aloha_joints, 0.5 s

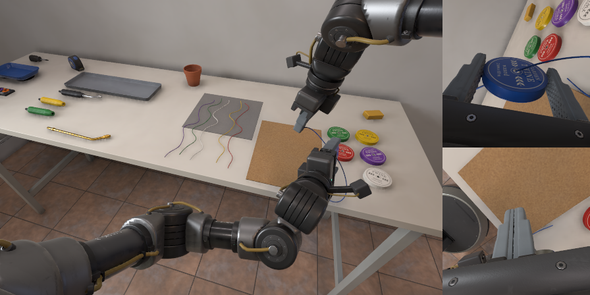R joints 119 0 -122 71 -59 35 -80, 622 -34 158, 9 13 -99, 91 -42 2, 0. L joints 44 -4 -79 100 60 -56 111, 588 -127 112, 92 -37 -14, -24 -22 -95, 69. Torso joints 667. Camera 130 23 515, 70 21 -69, 28 -96 0
[0.770, -0.073, -1.375, 1.744, 1.050, -0.974, 1.934, 0.63, 2.079, 0.008, -2.126, 1.242, -1.023, 0.612, -1.389, 0.00, 0.667]

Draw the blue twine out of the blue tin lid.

[0.778, -0.069, -1.388, 1.745, 1.056, -0.973, 1.894, 0.55, 2.118, 0.085, -1.973, 1.194, -0.917, 0.529, -1.302, 0.00, 0.667]
